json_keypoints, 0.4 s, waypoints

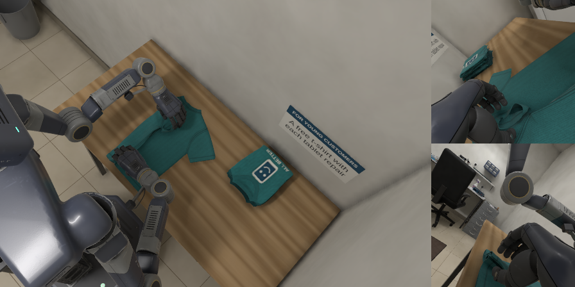R 288 7 846, 0 57 -82, 0 82 57, 24, tips 15 27 124, 21 66 125, 4 66 125, -12 67 122, -28 69 109. L 527 6 840, 0 -15 -99, 1 99 -15, 42, tips 15 -19 124, 21 -75 125, 4 -76 125, -13 -76 122, -28 -78 109. Base. Camera 100 -472 2163, 34 20 -92, 69 -71 10
{"right": {"points": [287.3, -61.5, 944.4, 287.6, -10.9, 833.5, 287.6, 25.0, 858.4], "thumb": [15.2, 27.4, 124.0], "index": [21.0, 66.1, 125.1], "middle": [4.1, 66.1, 125.5], "ring": [-12.4, 67.2, 121.9], "little": [-27.6, 69.2, 109.2]}, "left": {"points": [526.5, 23.8, 959.1, 527.3, 36.4, 835.8, 526.9, -24.8, 845.0], "thumb": [15.0, -18.6, 124.1], "index": [21.1, -75.3, 125.1], "middle": [4.2, -75.8, 125.1], "ring": [-12.6, -76.3, 121.9], "little": [-27.6, -77.8, 109.2]}, "base": [0.0, 0.0, 0.000]}

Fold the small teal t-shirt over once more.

{"right": {"points": [286.0, -57.0, 924.3, 286.3, 2.7, 817.9, 286.4, 36.6, 846.0], "thumb": [15.3, 27.1, 124.0], "index": [21.1, 66.5, 125.1], "middle": [4.1, 66.6, 125.4], "ring": [-12.4, 67.2, 122.0], "little": [-27.6, 69.1, 109.1]}, "left": {"points": [525.6, 26.1, 943.7, 527.1, 35.7, 820.1, 525.0, -25.6, 831.0], "thumb": [15.0, -18.3, 124.1], "index": [21.1, -75.4, 125.1], "middle": [4.2, -76.0, 125.0], "ring": [-12.6, -76.6, 121.1], "little": [-27.6, -78.1, 109.6]}}
